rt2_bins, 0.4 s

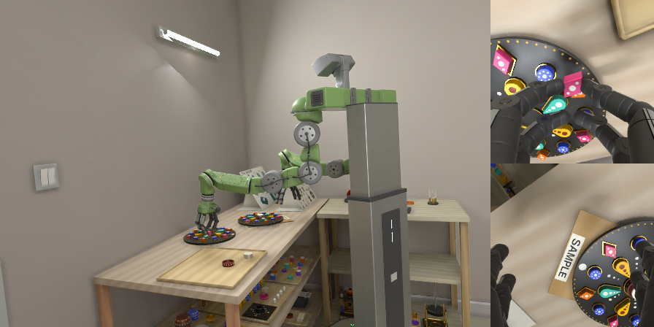R 495 -55 118, 0 0 -100, 0 100 0, 126, tips 18 -74 147, 18 74 147, -18 74 147, -18 -74 147. L 482 510 68, 16 3 -99, -10 99 1, 14, tips 18 15 146, 18 -15 147, -18 -10 144, -18 10 144. Base. Camera -940 1307 497, 80 -60 -7, -60 -80 -7

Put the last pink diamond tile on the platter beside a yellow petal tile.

0 128 128 128 128 128 128 0 128 128 128 128 128 128 128 128 128 128 128 128 199 70 125 128 127 97 255 128 127 127 128 130 127 128 130 127 128 126 127 128 128 128
